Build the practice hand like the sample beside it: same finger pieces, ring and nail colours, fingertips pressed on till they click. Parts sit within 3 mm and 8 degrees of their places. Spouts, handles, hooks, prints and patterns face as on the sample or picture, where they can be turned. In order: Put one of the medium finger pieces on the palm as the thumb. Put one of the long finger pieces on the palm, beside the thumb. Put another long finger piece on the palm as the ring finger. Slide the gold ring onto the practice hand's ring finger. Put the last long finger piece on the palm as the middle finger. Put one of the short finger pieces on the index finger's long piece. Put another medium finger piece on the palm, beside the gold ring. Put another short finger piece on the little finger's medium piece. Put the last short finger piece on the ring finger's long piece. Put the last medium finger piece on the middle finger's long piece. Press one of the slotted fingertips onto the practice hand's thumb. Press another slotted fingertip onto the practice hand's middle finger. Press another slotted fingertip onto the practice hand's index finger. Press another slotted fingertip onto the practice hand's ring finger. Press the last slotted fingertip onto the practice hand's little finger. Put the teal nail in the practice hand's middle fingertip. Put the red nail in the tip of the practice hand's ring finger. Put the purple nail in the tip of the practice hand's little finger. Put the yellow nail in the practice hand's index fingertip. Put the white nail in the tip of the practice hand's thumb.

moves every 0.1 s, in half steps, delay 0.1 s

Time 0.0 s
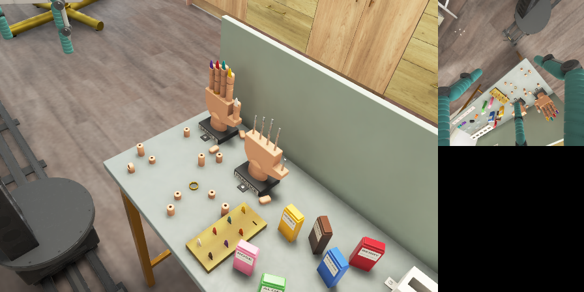C545 R424577373499600499434500575128e382490412

hold
B500496500
B500486500
B500473500
B499460500
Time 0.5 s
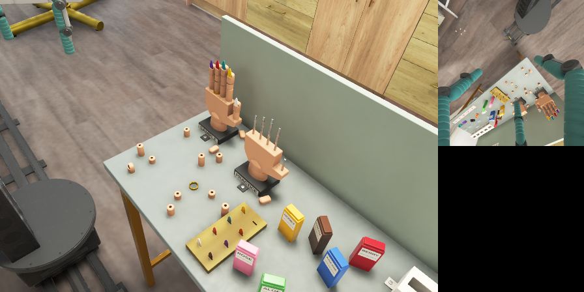C545 R426577371500600499434500575128e384490410

B499450501
B499443501
B499439501
B500439500
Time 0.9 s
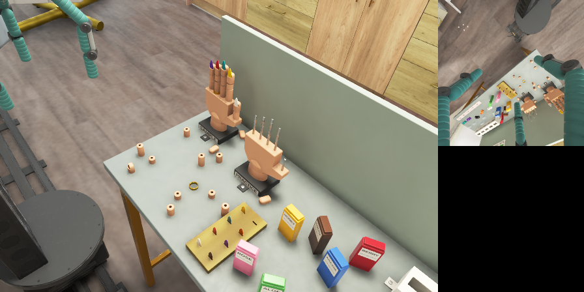C545 R442577354499600499434500575128e397490394

B499441500
B498447500
B499455501
B500473501
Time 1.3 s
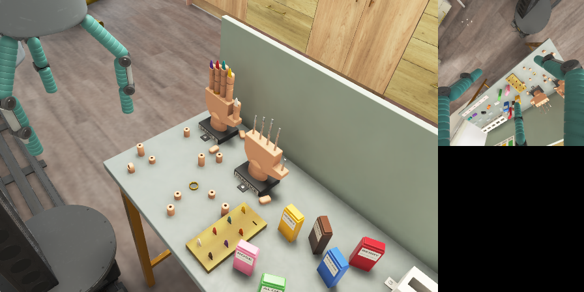C545 R458577334499600500434500575128e414490375

hold
hold
hold
hold
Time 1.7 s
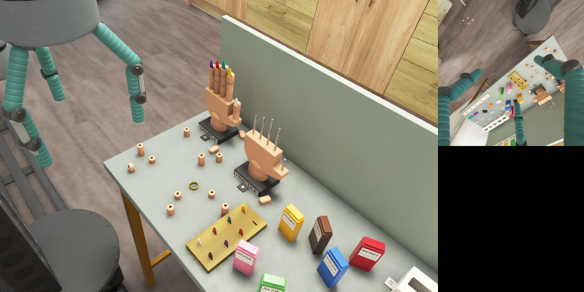C545 R460577332499600499434500575128e418490369

hold
hold
hold
hold
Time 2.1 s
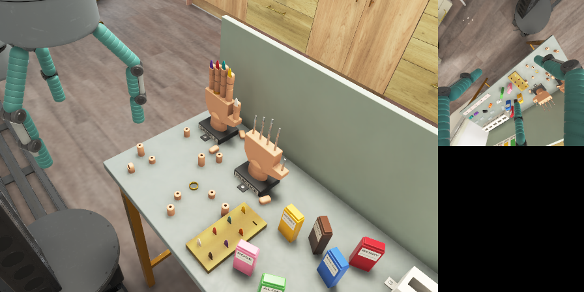C545 R461577332499600500434500575128e418490370

hold
hold
hold
hold
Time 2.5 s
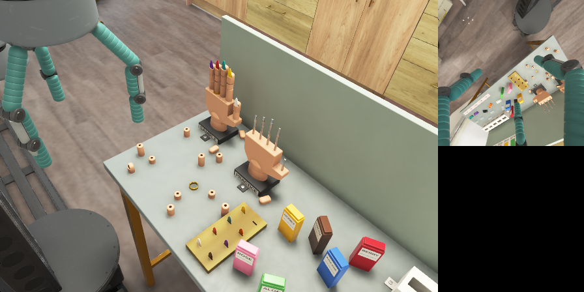C545 R461577331499600499434500575128e418490370

hold
R501500501 B500500498
R504500504500498500500 B500500497
R504500507 B500500496
R504500507500498500500 B500500495
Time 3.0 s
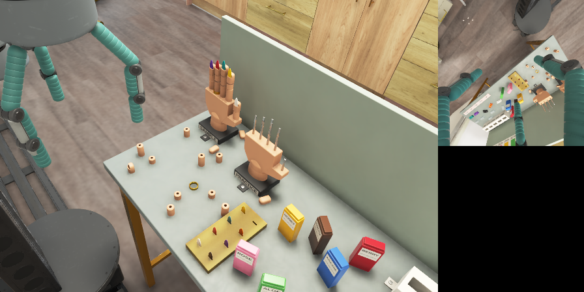C545 R461577331499600499434500575128e418490370

R505500509500498500500 B500500494
R507500510500498500500 B500500493
R508500512500496500500 B500500492
R508500512500496500500 B500500491
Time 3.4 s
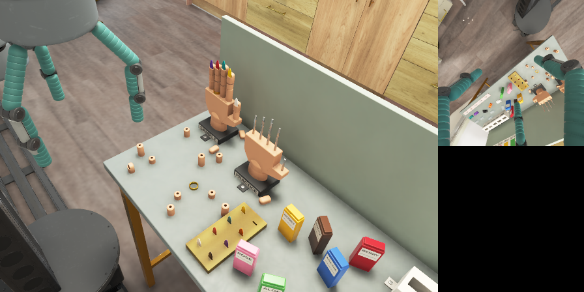C545 R461577332499600499434500575128e418490370

R509500513500496500500 B500500490
R511500515500496500500 B500500488
R512500519500494500500 B500500487
R512500519500494500500 B500500487
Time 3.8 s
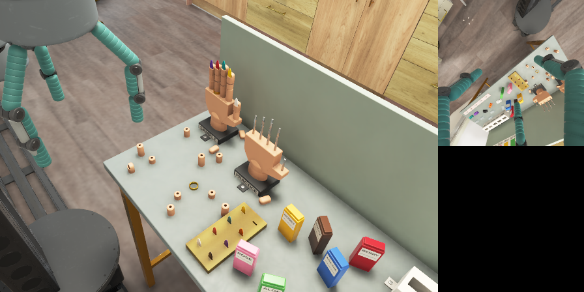C545 R461577331499600499434500575128e418490369

R513500520500494500500 B500500486
R513500520500494500500 B500500485
R515500522500494500500 B500500484
R516500523500494500500 B500500483
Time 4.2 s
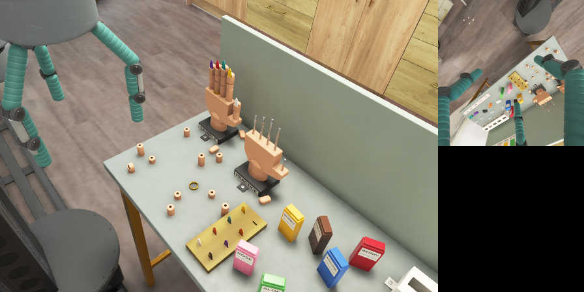C545 R461577332499600499434500575128e418490369

R517500525501494499500 B500500482
R517500525501492499500 B500500481
R516500526500492500500 B500500481
R517500528500492500500 B500500480
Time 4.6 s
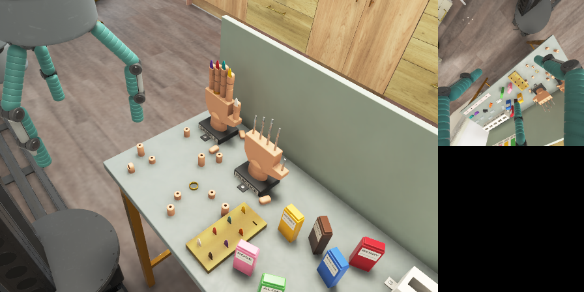C545 R461577331500600499434500575128e417489369

R519500529500492500500 B500500479
R519500529500492500500 B500500479
R520500528500492500500 B500500479
R521500529500492500500 B500500478
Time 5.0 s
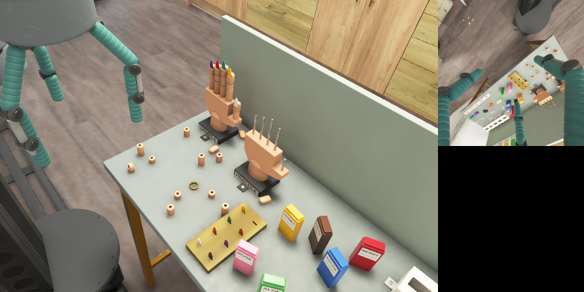C545 R461577331499600499434500575128e417489368

R520500531500492500500 B500500477
R521500532500490500500 B500500476
R521500532501490501500 B500500476
R521500532501490501500 B500500476
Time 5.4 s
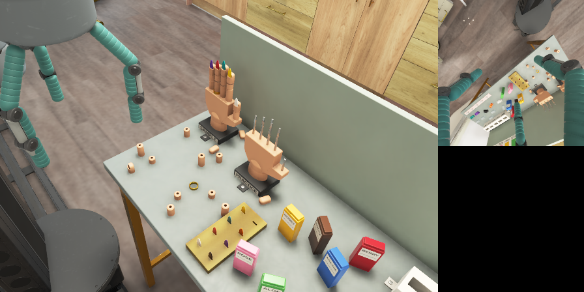C545 R461577331499600499434500575128e416489367

R523500533501490499500 B500500476
R521500535501490499500 B500500476
R521500535500490500500 B500500476
R523500533500492500500 B500500475
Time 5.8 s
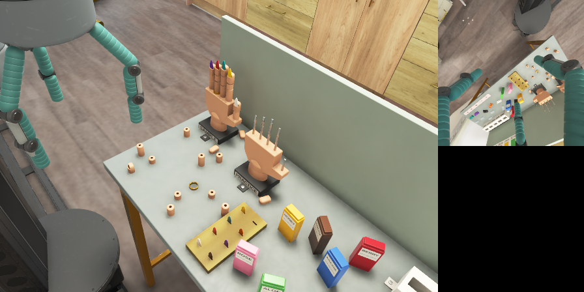C545 R460577331499600500434500575128e416489366

R523500533500492500500 B500500475
R521500532500490500500 B500500475
R523500533500490500500 B500500475
R523500533500490500500 B500500475
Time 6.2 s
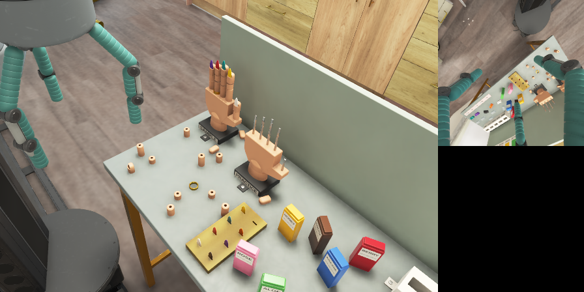C545 R460577331499600499435500576128e415489366

R523500533500490500500 B500500476
R521500532501490499500 B500500476
R521500532501490499500 B500500476
R521500532500490500500 B500500476
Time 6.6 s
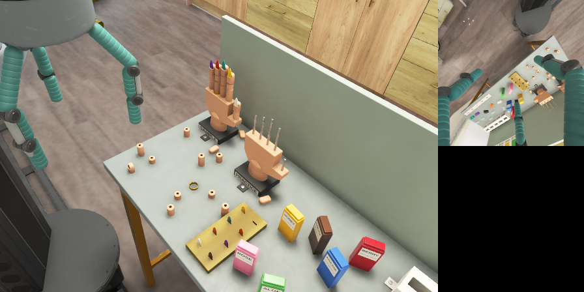C545 R460577331499600499434500576128e414489365

R521500532500492500500 B500500476
R521500532500492500500 B500500477
R521500532500490500500 B500500477
R520500531500490500500 B500500478
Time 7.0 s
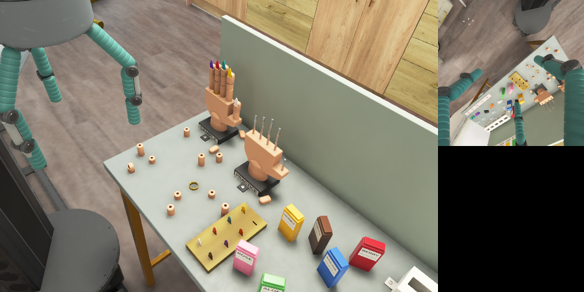C545 R460577331499600499435500576128e414488364

R520500528500492500500 B500500478
R520500528500492500500 B500500479
R520500528501492499500 B500500479
R517500528501492499500 B500500480
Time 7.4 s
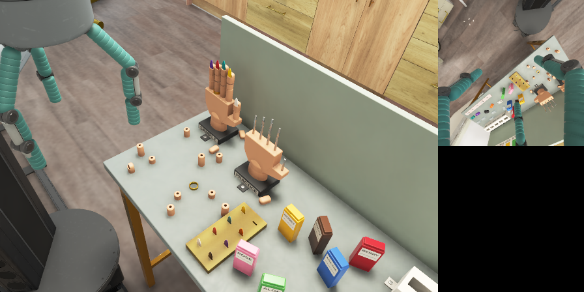C545 R460577330499600499435500576128e413488363

R516500526500492500500 B500500481
R517500525500494500500 B500500482
R517500525501494501500 B500500482
R515500522501494501500 B500500483
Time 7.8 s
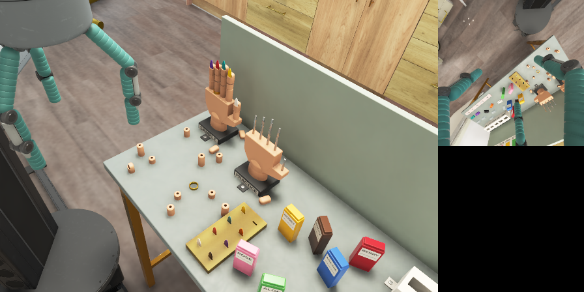C545 R460577330500600499435500576128e413488362

R513500520500494500500 B500500484
R513500520500494500500 B500500485
R513500520500494500500 B500500486
R513500518500494500500 B500500487
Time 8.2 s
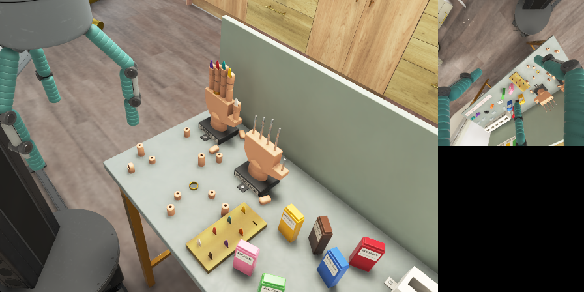C545 R460577330499600499435500576128e412488361

R512500516500494500500 B500500487
R511500515 B500500488
R509500513501496499500 B500500490
R508500512 B500500491
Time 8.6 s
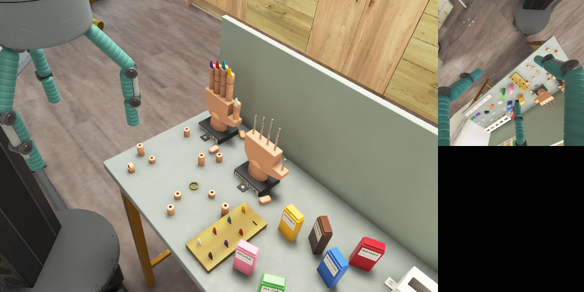C545 R460577330499600499435500576128e412488361

R507500510500496500500 B500500492
R507500510 B500500493
R505500509500498500500 B500500494
R504500507500498500500 B500500495
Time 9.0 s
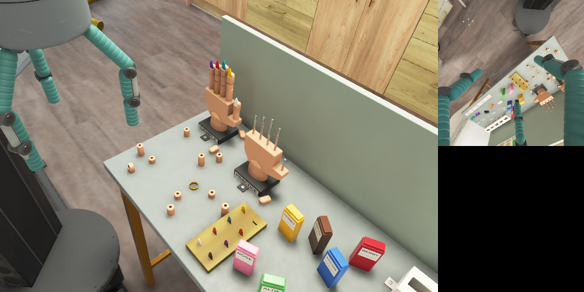C545 R460577330499600500435500576128e412488360

R504500504 B500500496
R503500503 B500500497
hold
hold
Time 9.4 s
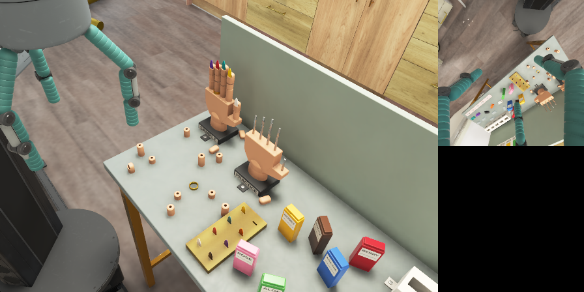C545 R460577330499600499435500576128e412488360

hold
R507512513500492500500
R514526527500484500500
R526542546500474500500
R536556562500464500500
